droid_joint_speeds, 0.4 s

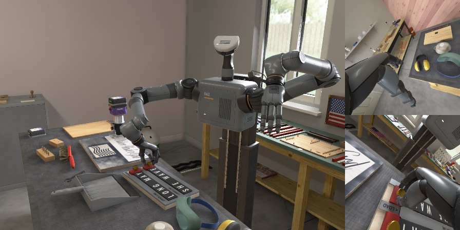R joints 64 58 -69 100 117 -94 -109, 461 -167 55, 0 0 -100, -95 30 0, 23, tips 17 27 123, 25 67 124, 6 67 124, -13 40 66. L joints 69 133 -52 115 -77 70 -145, 427 413 374, 0 0 -100, -90 -43 -1, 96, tips 17 13 122, 29 -106 123, 6 -107 125, -18 -107 121. Torso joints 719. Base. Camera 1368 845 674, -70 -66 -27, -69 73 1

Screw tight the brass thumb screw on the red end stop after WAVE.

[0.00, 0.00, 0.00, 0.00, 0.00, 0.00, 0.00, 0.95, 0.002, 0.018, -0.004, 0.000, -0.007, -0.002, 0.000, -0.006, -0.002, 0.000, 0.000, -0.005, 0.00, 0.00, 0.00, 0.00, 0.00, 0.00, 0.00, 0.00, 0.000, 0.000, 0.000, 0.000, 0.000, 0.000, 0.000, 0.000, 0.000, 0.000, 0.000, 0.000, 0.000, 0.000, 0.000, 0.000]
